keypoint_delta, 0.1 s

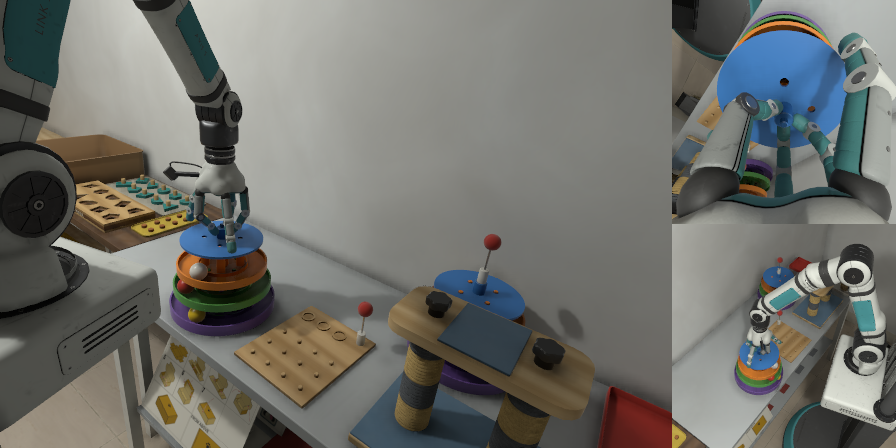R -211 382 792, 0 100 0, 73 0 69, 18, tips 0 -16 145, 89 -29 145, 10 14 145, -11 14 146, -95 -31 143. Base. Camera 583, 4 40 91, 100 -9 0

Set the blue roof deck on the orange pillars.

R500505499510500511488500491t500523485i500500500m488484487r513481486l496499496
